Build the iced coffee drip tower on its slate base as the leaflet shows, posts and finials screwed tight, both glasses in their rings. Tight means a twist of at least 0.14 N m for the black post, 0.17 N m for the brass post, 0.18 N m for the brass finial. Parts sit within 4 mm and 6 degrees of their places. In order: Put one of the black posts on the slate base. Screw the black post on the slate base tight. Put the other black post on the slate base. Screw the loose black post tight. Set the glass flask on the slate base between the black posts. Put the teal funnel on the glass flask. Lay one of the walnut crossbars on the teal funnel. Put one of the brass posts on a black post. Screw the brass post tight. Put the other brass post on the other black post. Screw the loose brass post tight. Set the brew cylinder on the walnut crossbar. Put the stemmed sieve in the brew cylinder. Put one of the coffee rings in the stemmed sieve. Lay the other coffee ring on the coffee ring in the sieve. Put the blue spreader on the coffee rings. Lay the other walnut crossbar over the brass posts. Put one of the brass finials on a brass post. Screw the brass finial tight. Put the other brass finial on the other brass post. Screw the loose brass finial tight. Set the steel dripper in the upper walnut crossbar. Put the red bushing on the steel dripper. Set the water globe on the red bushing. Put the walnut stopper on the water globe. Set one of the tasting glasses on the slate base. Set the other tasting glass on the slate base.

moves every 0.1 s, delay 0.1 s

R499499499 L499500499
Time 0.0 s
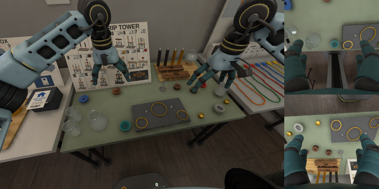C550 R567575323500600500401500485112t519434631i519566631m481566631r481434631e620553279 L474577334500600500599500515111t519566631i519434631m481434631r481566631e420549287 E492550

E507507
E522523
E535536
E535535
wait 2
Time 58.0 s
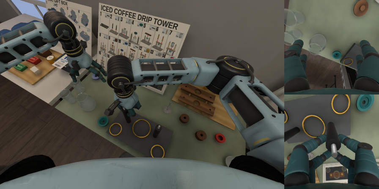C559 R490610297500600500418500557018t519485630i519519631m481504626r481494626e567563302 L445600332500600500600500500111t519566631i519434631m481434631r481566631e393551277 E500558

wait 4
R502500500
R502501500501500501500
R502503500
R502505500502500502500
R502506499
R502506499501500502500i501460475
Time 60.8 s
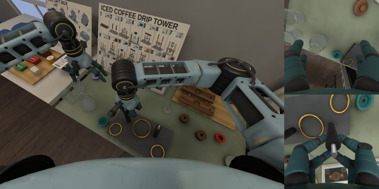C559 R491613298496600503418496557018t518484630i519519631m481504626r481494626e569564301 L445600332500600500600500500111t519566631i519434631m481434631r481566631e393551277 E500558

R501504499t500523489i501461476m500478485r500523485
R501504499
R501499499i501462477m500478486
hold
hold
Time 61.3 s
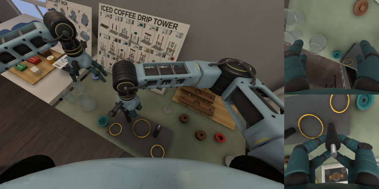C559 R491614298496600503418495557018t518484630i519519631m481504626r481494626e569565301 L445600332500600500600500500111t519566631i519434631m481434631r481566631e393551277 E500558

hold
hold
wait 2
R501498499
hold
R501497499499500500500t500522490i501462477r500522486
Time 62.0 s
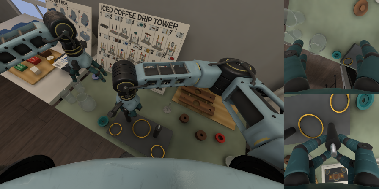C559 R491613298496600503418495557018t518484630i519519631m481504626r481494626e569565301 L445600332500600500600500500111t519566631i519434631m481434631r481566631e393551277 E500558

R501498499498500500500
R501500499
R501502499m500479486
R501503499
R501504499
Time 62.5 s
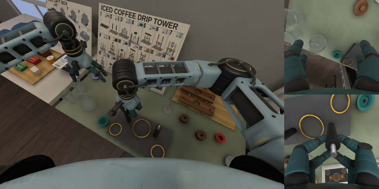C559 R491614298496600501418497557018t518484630i519518631m481504626r481494627e569565301 L445600332500600500600500500111t519566631i519434631m481434631r481566631e393551277 E500558

R501505499
R501506499
R501499499
hold
R501499500
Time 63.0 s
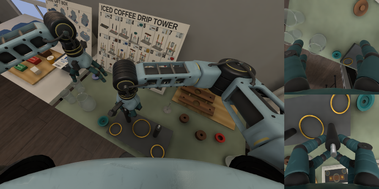C559 R491614298496600501418497557018t518484630i519518631m481504626r481494627e569565301 L445600332500600500600500500111t519566631i519434631m481434631r481566631e393551277 E500558

hold
hold
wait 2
R500498499
R500497499
R500497498
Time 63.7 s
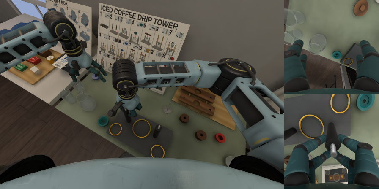C559 R491613298496600501418497557018t518484630i519518631m481504626r481494627e569565301 L445600332500600500600500500111t519566631i519434631m481434631r481566631e393551277 E500558

R500498498
R499499497499500500500
R499499497
R499501497
R500502498
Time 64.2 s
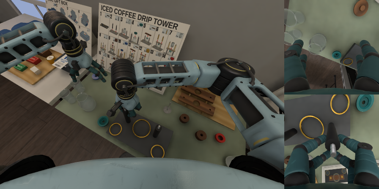C559 R490613298497600500418497557018t518484630i519518631m481504626r481494627e568565301 L445600332500600500600500500111t519566631i519434631m481434631r481566631e393551277 E500558

R500504498
R501504499
R501505499
R501506500
R501499500
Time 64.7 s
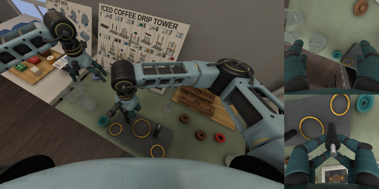C559 R490614298496600500418497557018t518484630i519518631m481504626r481494627e568565302 L445600332500600500600500500111t519566631i519434631m481434631r481566631e393551277 E500558

hold
hold
hold
hold
hold
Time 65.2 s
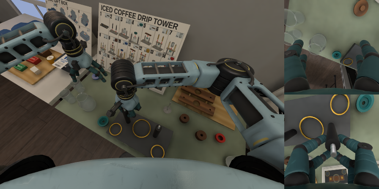C559 R490614297497600500418497557018t518484630i519518631m481504626r481494627e568565301 L445600332500600500600500500111t519566631i519434631m481434631r481566631e393551277 E500558

R501498499
R501497499
R502497500
R503497500
hold
hold
